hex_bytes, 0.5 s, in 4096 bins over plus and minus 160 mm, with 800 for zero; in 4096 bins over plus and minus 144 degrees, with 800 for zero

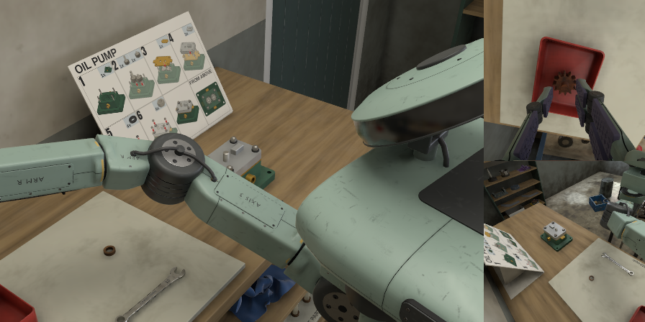R -433 749 658, 0 100 0, 93 0 -38, 35. Base. Camera 848, 1 57 82, 100 -1 0

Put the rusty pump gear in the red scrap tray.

86B9484EA800800800543800800800
